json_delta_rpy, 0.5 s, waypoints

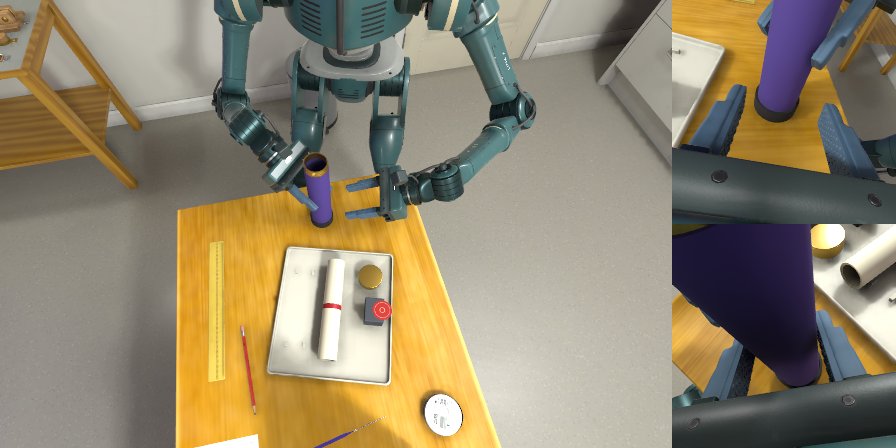R 429 -15 104, 35 73 -59, 90 -43 0, 48. L 423 57 86, 8 -91 -40, -100 -9 1, 60. Base. Camera 832 91 778, -45 -8 -89, -13 99 -2

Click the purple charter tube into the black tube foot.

{"right": {"position": {"x": 0.0, "y": 0.0, "z": -12.0}, "rotation": {"roll": -0.2, "pitch": 0.3, "yaw": 0.0}, "grip": 0.35}, "left": {"position": {"x": 0.1, "y": 0.0, "z": -0.2}}, "base": {"forward": 0.1, "left": 0.3, "turn_left": 0.0}}
